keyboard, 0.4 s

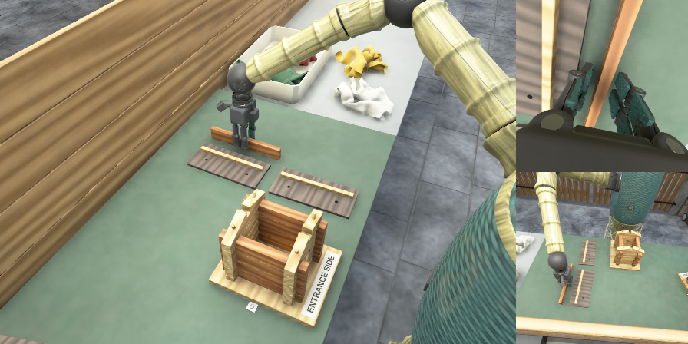R -53 842 1011, 0 100 1, 45 -1 89, 37. Base. Camera 880, -1 70 71, 100 1 0

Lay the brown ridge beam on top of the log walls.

> x37
